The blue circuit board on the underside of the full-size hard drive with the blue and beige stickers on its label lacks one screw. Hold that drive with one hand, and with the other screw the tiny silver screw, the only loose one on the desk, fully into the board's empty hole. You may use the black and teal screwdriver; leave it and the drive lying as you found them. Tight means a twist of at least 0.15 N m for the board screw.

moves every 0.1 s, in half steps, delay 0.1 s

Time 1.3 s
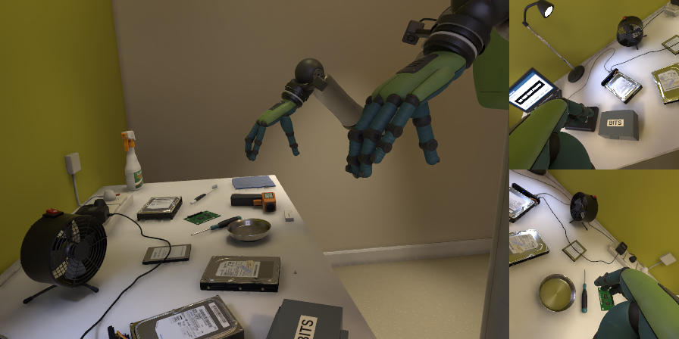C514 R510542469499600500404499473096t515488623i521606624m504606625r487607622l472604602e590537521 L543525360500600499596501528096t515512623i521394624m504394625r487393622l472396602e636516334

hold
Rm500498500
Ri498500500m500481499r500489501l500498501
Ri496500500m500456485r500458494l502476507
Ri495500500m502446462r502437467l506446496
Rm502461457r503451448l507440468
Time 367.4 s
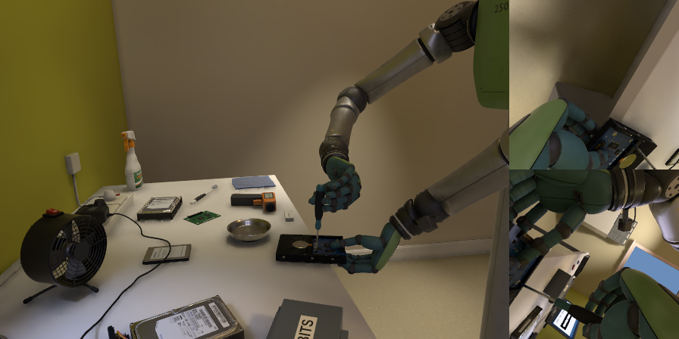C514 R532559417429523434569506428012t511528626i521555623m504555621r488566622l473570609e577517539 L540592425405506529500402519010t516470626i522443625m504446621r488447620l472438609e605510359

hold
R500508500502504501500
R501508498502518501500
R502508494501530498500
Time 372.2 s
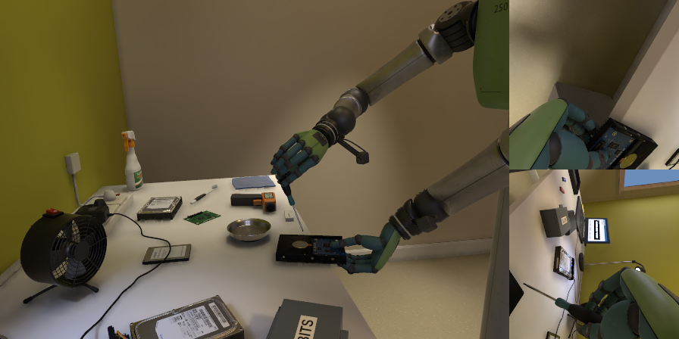C514 R513550433425566493485473405012t511528626i521556623m502554621r487566622l473570609e579519540 L540592425404506529500402519010t516470626i522443625m504446621r488447620l472438609e605510360

R478504510509546478500
R476504510509546478500
R476502510511548479500
R476504510511548479500
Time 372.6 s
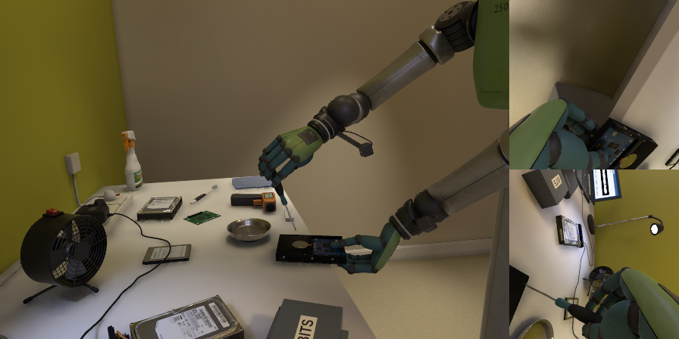C514 R508552437440577522449485415012t511528626i521556623m502554621r487566622l473570609e576522528 L540592425404506529500402519010t516470626i522443625m504446621r488447620l472438609e605510360

R475504513506548481500
R474508521497548486500
R470512529490550492500
R469514532484548497500
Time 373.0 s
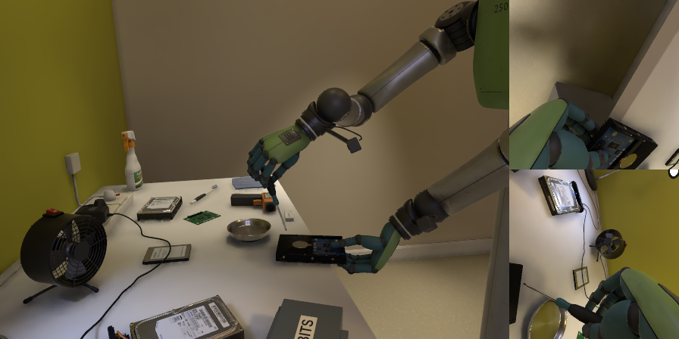C514 R504554441464584541420495440012t511528626i521556623m502554621r487566622l473570609e574522514 L540592425404506529500402519010t516470626i522443625m504446621r488447620l472438609e605510360

R470514535478546501500
R469516537477546503500
R470516535477546503500
R469516537478546501500
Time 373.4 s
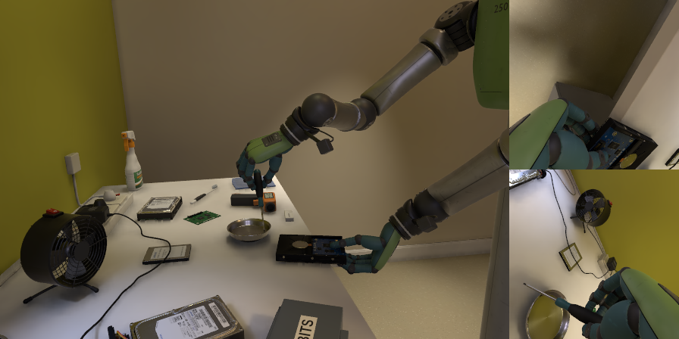C514 R497557449479590537404488474012t511528626i521556623m502554621r487566622l473570609e576525510 L540592425404506529500402519010t516470626i522443625m504446621r488447620l472438609e605510360

R470516540477546503500
R471516538474546504500e502502490
R471518538474544504500e499500493
R468518539474544506500
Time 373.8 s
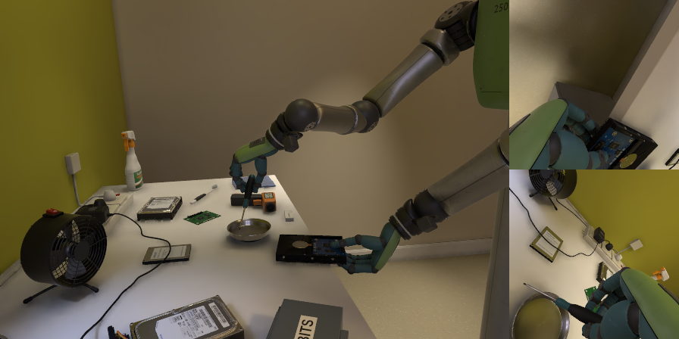C514 R491561457488596525402485512012t511528626i521556623m502554621r487566622l473570609e577526507 L540592425404506529500402519010t516470626i522443625m504446621r488447620l472438609e605510360

R471518538472544505500
R473518538470542505500
R473520538471542507500
R473520538471544507500
